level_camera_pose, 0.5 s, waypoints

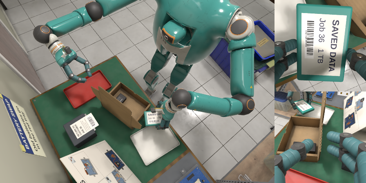R -183 667 387, 70 47 -54, -55 -13 -82, 20, tips 0 -19 146, 12 18 147, -12 18 147. L 158 819 254, -20 98 -3, -10 1 100, 70, tips 0 46 146, 12 -41 147, -12 -41 147. Base. Camera 911, 6 90 43, 100 -6 0
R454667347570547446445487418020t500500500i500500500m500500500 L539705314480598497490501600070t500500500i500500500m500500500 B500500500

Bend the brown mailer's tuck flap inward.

L516703327484598487438500579056t500478497i500518498m500517498
